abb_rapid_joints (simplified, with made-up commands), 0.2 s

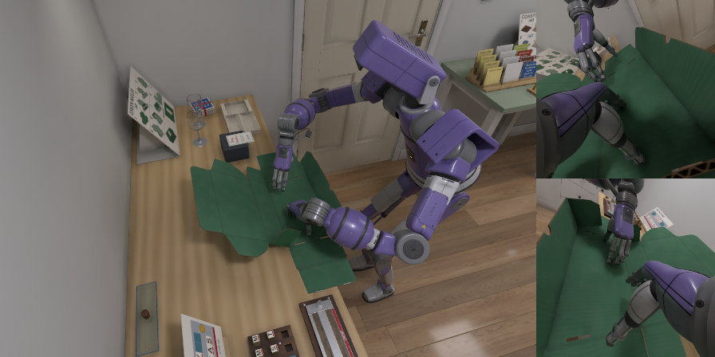R joints 71 46 -46 109 70 -68 -13, 490 -117 860, 0 0 -100, 50 86 0, 96, tips 15 -12 123, 21 105 125, 4 106 125, -13 107 122. L joints 66 34 -41 97 75 -76 -44, 486 77 815, 1 -3 -100, -13 99 -3, 94, tips 15 9 124, 21 -99 126, 5 -100 125, -12 -102 122. Torso joints 395. Base. Camera 781 787 1820, -17 -68 -71, -97 26 -2
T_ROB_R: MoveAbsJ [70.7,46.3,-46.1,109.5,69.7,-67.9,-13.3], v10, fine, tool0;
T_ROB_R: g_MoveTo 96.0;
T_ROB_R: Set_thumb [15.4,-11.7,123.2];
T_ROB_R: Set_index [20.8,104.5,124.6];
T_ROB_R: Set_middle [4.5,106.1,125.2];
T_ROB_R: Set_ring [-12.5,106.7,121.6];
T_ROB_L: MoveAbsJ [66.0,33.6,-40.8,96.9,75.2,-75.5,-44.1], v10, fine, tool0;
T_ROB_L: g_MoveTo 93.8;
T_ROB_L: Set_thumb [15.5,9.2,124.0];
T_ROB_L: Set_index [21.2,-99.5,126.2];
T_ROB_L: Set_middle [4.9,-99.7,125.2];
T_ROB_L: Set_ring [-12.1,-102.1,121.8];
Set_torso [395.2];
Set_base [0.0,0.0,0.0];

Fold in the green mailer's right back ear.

T_ROB_R: MoveAbsJ [69.5,48.2,-44.6,112.2,64.6,-68.0,-2.7], v80, fine, tool0;
T_ROB_R: Set_thumb [15.4,-12.1,123.7];
T_ROB_R: Set_index [20.7,106.9,124.1];
T_ROB_R: Set_middle [4.4,106.2,125.2];
T_ROB_R: Set_ring [-12.6,106.7,121.6];
T_ROB_L: MoveAbsJ [65.7,32.9,-42.0,94.9,74.0,-75.4,-44.7], v50, fine, tool0;
T_ROB_L: g_MoveTo 78.8;
T_ROB_L: Set_thumb [15.5,-1.4,126.2];
T_ROB_L: Set_index [21.3,-98.4,126.7];
T_ROB_L: Set_middle [3.8,-99.0,125.7];
Set_base [0.1,-0.1,0.0];
